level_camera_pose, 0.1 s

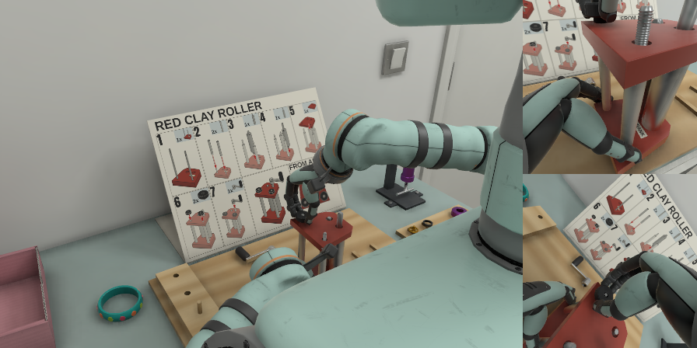R 72 455 686, 0 100 -1, -59 1 81, 20, tips 12 23 104, 18 55 105, 3 56 105. L 88 578 664, 59 74 33, 51 -2 -86, 76, tips 14 6 104, 19 -81 107, 5 -84 107. Base. Camera 614, 0 48 88, 100 0 0
R518614421500600499441501581020t500500500i500500500m500500500 L522644416559574533551498414076t500500500i500500500m500500500 B500500500

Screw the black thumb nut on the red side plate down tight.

R518614422500600500484500599005t500503500i500498500m500499500 L522645416557574534552500414061t492453496i499518502m499516499
